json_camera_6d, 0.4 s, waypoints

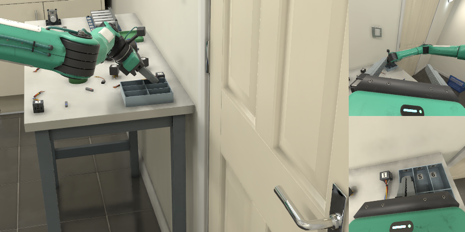R -66 -115 1829, 69 58 43, 21 41 -89, 2. L -527 -421 1768, 82 29 -49, -57 34 -75, 110. Camera 714, -2 -90 -43
{"right": {"position": [-0.066, -0.115, 1.829], "rotation": [0.696, -0.700, -0.159, 0.209, 0.409, -0.888], "gripper": 0.002}, "left": {"position": [-0.527, -0.421, 1.768], "rotation": [0.053, -0.892, -0.449, -0.566, 0.343, -0.749], "gripper": 0.110}}

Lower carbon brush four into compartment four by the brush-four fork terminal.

{"right": {"position": [-0.069, -0.106, 1.834], "rotation": [0.697, -0.700, -0.159, 0.209, 0.409, -0.888], "gripper": 0.012}, "left": {"position": [-0.527, -0.420, 1.768], "rotation": [0.053, -0.892, -0.450, -0.566, 0.344, -0.749], "gripper": 0.110}}
